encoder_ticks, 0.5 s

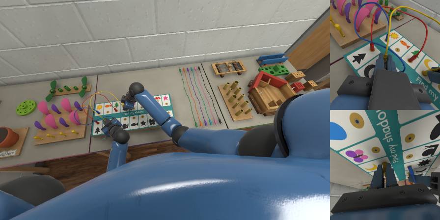R joints -33 22 84 20 -85 -42, 512 158 70, 11 49 -87, -98 22 0, 11. L joints -15 -22 119 -51 -62 63, 441 278 69, 69 53 -50, 61 -79 0, 11. Torso joints 603. Base. Camera 90 -14 769, 45 -9 -89, -20 -98 0
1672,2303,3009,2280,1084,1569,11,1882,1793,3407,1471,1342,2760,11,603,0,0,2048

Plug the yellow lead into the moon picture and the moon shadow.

1667,2312,2965,2272,1099,1561,0,1895,1802,3381,1489,1344,2748,0,602,0,0,2048
